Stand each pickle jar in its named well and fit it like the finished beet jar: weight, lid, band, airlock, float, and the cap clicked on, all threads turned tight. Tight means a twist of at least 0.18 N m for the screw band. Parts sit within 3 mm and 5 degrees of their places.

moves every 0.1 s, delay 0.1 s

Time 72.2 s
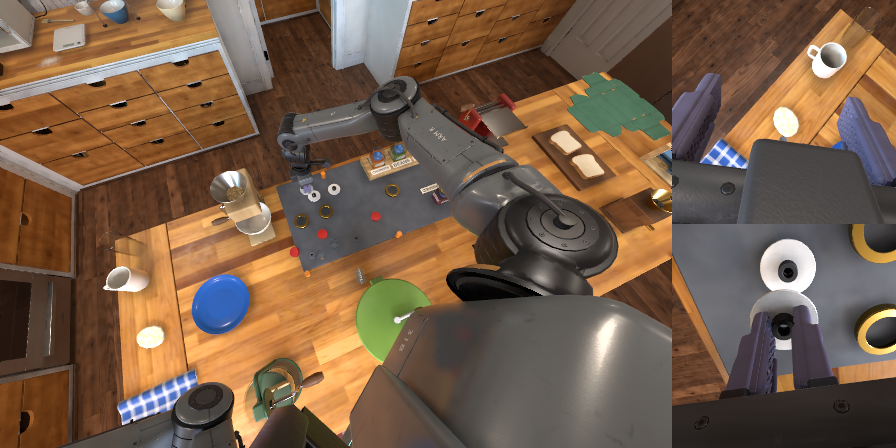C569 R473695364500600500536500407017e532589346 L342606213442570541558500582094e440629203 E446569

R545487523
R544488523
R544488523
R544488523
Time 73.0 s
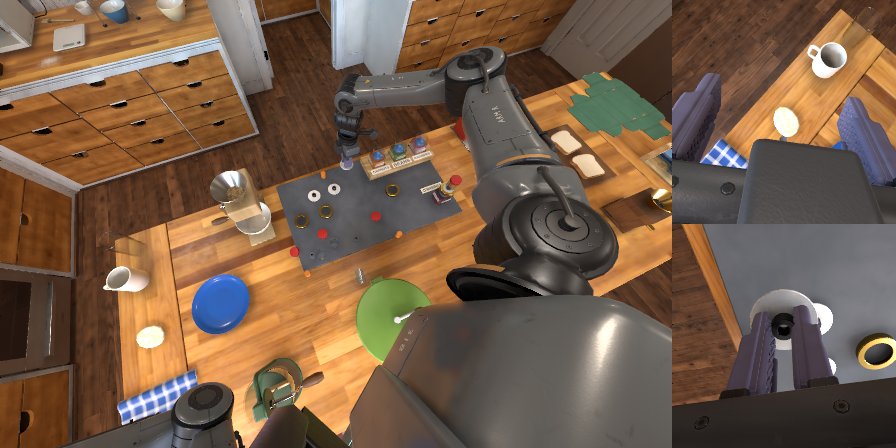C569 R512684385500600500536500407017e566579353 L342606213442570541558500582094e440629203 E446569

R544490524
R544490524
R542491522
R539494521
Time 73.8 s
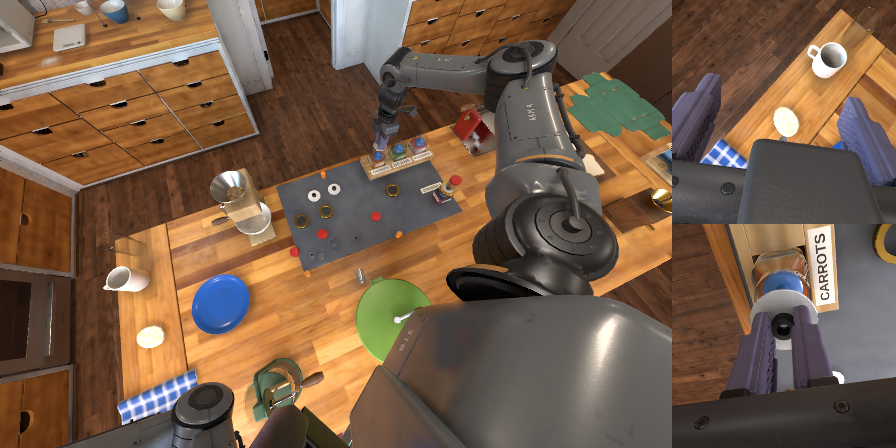C569 R543678401500600500536500407017e583575350 L342606213442570541558500582094e440629203 E446569

hold
hold
R499506500
R499513500
R500517500
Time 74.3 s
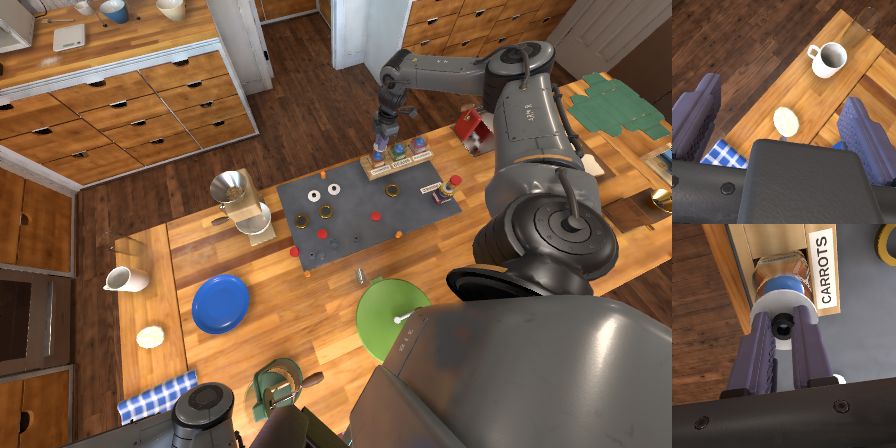C569 R543680402500600500536500407017e583575350 L342606213442571541558500582094e440629203 E446569

R501517500
R500513500
R499510500
hold
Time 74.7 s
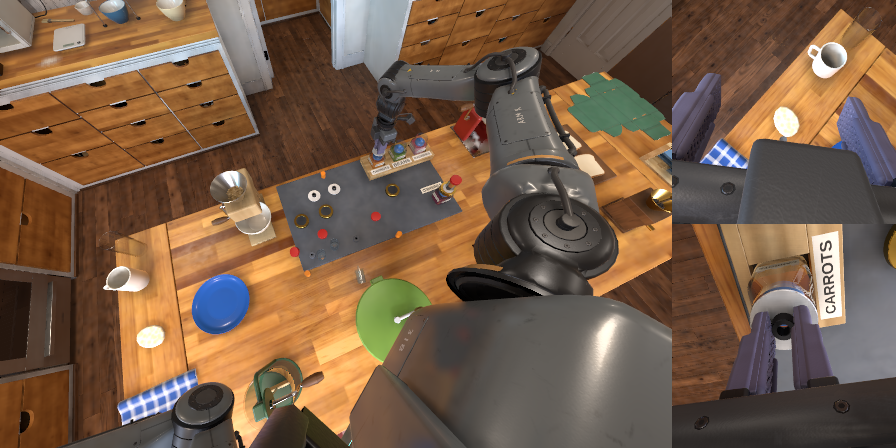C569 R543687401500600500536500407017e580578351 L342606213442571541558500582094e440629203 E446569

hold
hold
R500502500500500500511
hold
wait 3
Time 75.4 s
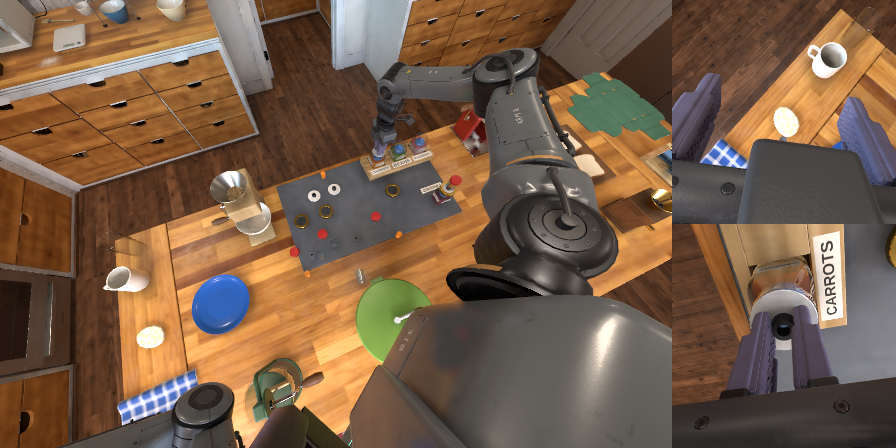C569 R543687402500600500536500407022e580579351 L342606213442571541558500582094e440629203 E446569

hold
R500496499
R500489499
R500476501
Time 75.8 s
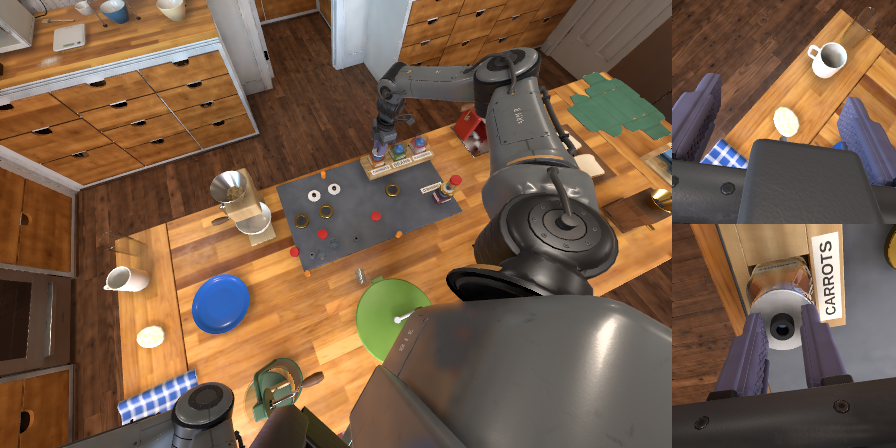C569 R543687401500600500536500407028e580578351 L342606213442571541558500582094e440629203 E446569

R500462501
R500453500
R500449500
R500449500
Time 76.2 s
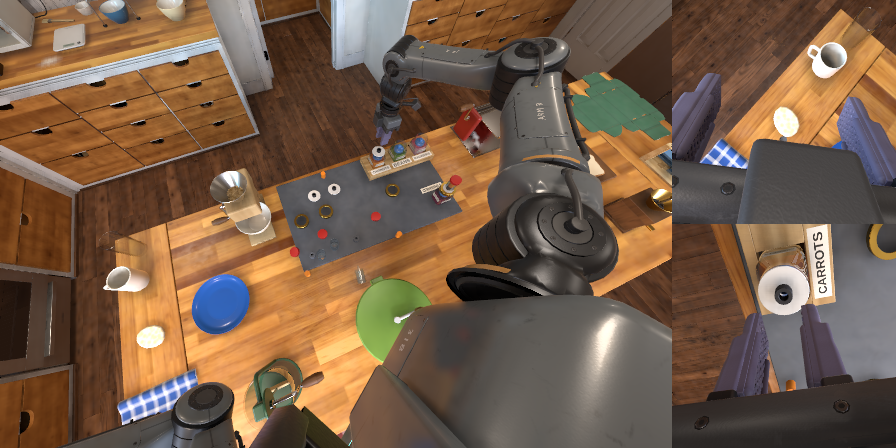C569 R543669401500600500536500407028e586573350 L342606213442570541558500582094e440629203 E446569

R500450500
R500459500e505487498
R500472500e501484499 Le501500500
R500485500e499487499
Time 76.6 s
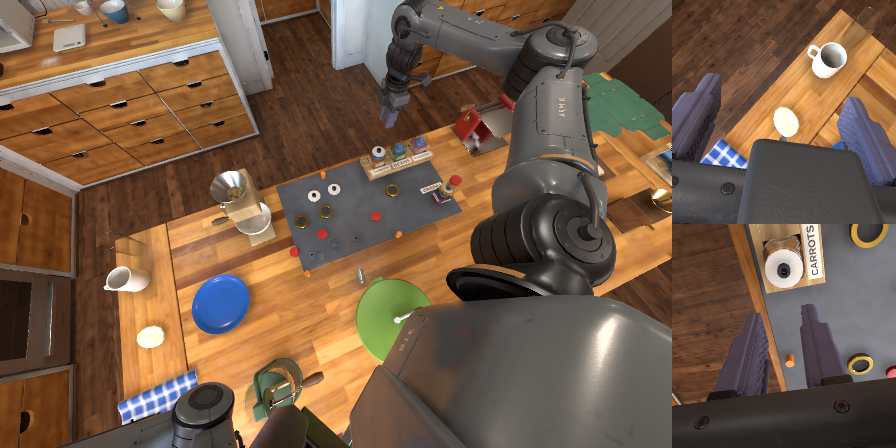C569 R543649402500600500536500407028e590568348 L342606213442570541558500582094e440629203 E446569

R500494500
hold
hold
hold
B498497495
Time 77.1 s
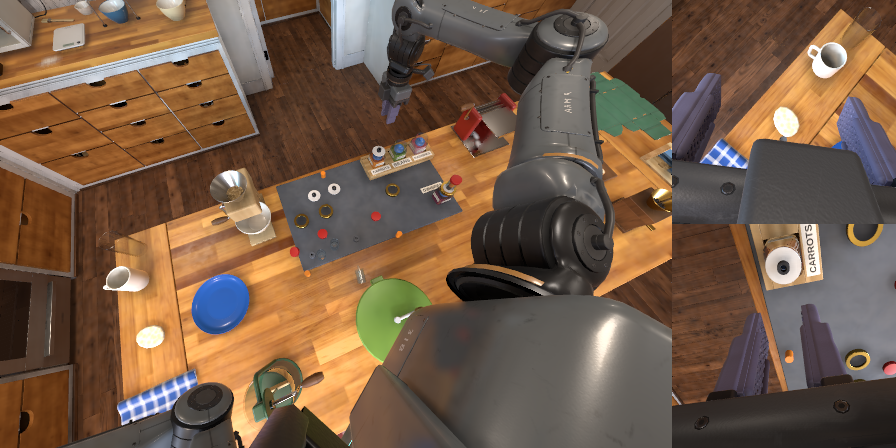C569 R543646402500600500536500407028e590564348 L342606213442570541558500582094e439629203 E446569

B495491481
B490483464
B486477452
B486477451
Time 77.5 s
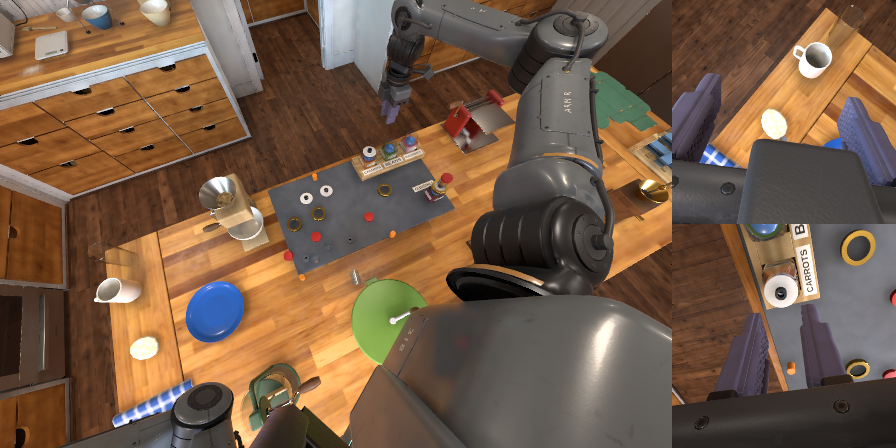C569 R544644400500600500534500406028e591562346 L341604215443570542559500581094e438627203 E446569

B489481460
B494489477
hold
hold
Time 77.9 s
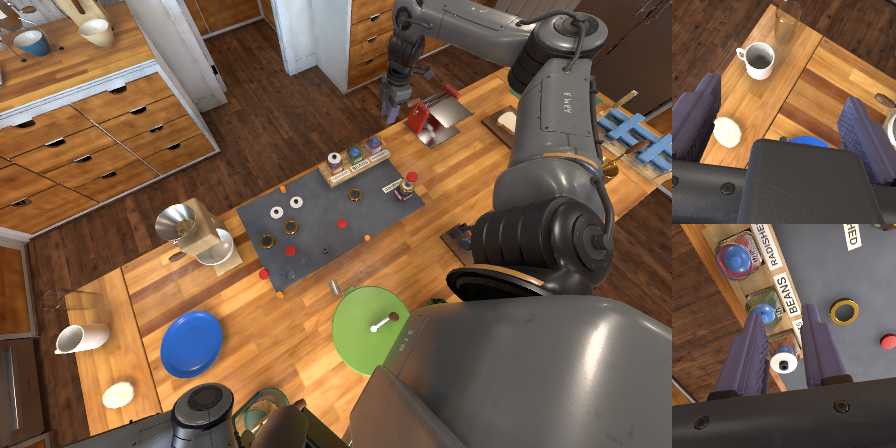C568 R542638406500600500536500407028e588557352 L341599218442571541558500582094e438621207 E445569

hold
hold
hold
hold
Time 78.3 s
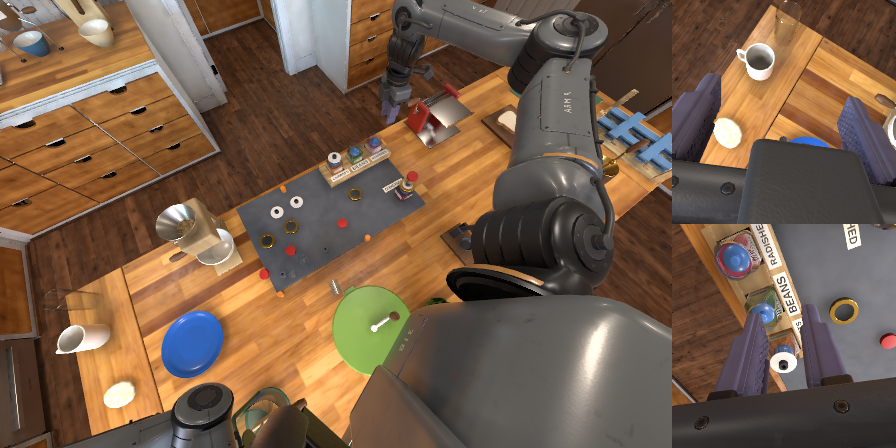C569 R541639405500600500536500407028e587557352 L340599216442571541558500582094e437621207 E446569

hold
R500505500e500505500 L500505500e500505500
R500512500e500512500 L500512500e500513500
R500520500e500519500 L500520500e500519500
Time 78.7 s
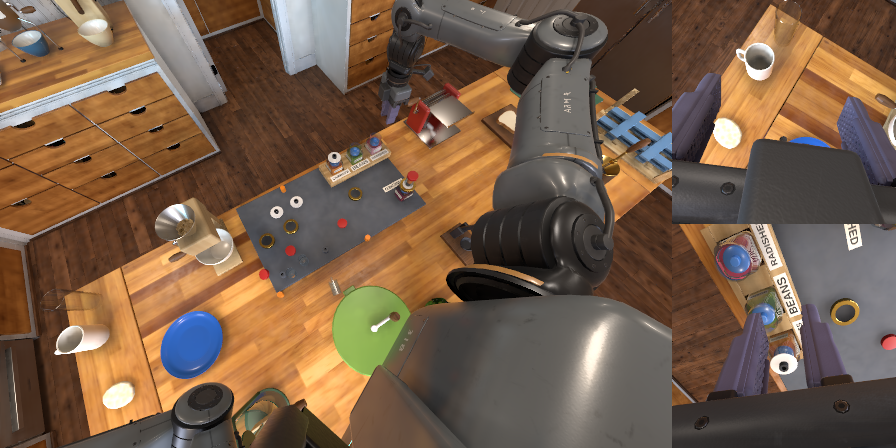C569 R542644402500600500535500406028e588561348 L340604214442570541558500581094e437625204 E446569

R500524500e500522500 L500524500e502522500
R500524500e500522500 L500525500e503522500
R500521500e500520500 L500521500e501520500
R500520500e500519500 L500519500e500519500
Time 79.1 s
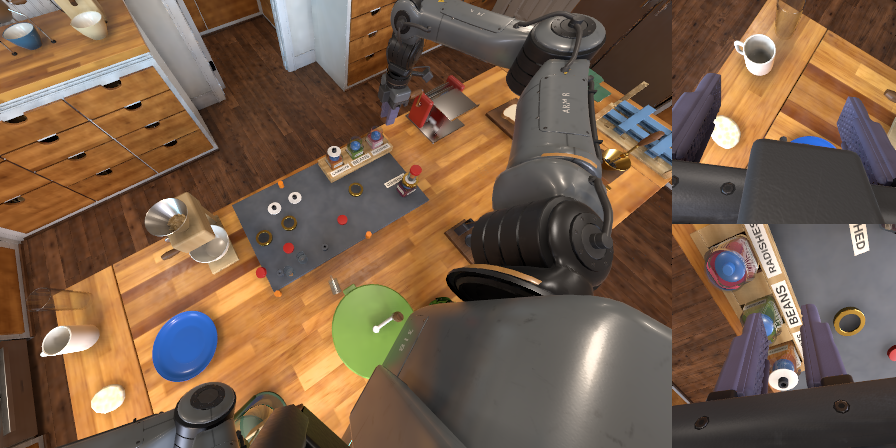C568 R543645404500600500535500407028e590561351 L342605216442571541558500581094e440625206 E446569

R500518500e500518500 L500518500e500519500
R500515500e500518500 L500516500e498518500
R500509500e501514500 L500509500e496513500
hold
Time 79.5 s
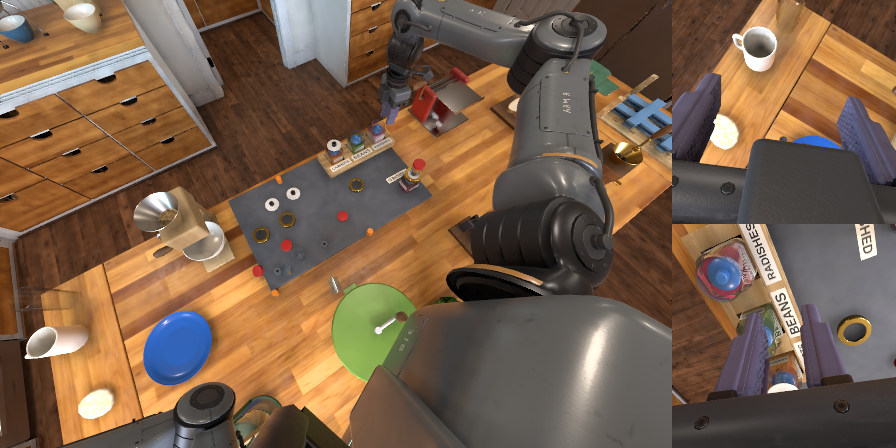C569 R546645399500600500536500407028e592562346 L345605211442571541558500582094e443627201 E446569

hold
hold
R500501500
hold
